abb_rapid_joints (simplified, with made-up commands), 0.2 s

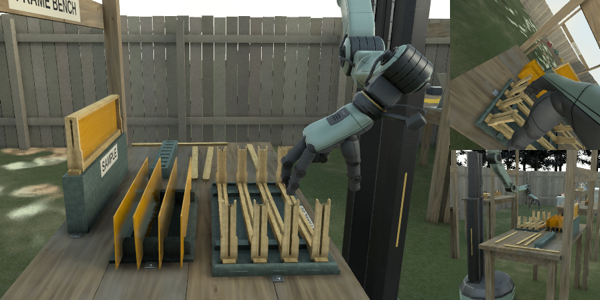R joints -66 39 55 -39 -99 72, 440 504 175, -7 -24 -97, 97 -26 -1, 111, tips 19 -9 149, 30 122 150, 8 121 150, -13 48 79. Torso joints 805. Base. Camera 851 1151 440, -29 -92 -26, -95 30 0
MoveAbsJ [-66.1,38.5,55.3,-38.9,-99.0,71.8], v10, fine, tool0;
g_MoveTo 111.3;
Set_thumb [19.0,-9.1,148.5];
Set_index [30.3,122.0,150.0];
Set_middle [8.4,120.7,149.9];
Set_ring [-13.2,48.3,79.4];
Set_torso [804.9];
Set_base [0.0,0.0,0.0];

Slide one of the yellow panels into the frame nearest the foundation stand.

MoveAbsJ [-64.5,37.0,58.2,-39.2,-98.5,70.1], v100, fine, tool0;
g_MoveTo 92.0;
Set_thumb [19.0,1.9,148.5];
Set_index [30.3,111.1,150.0];
Set_middle [8.4,110.7,149.9];
Set_ring [-13.3,48.8,79.9];
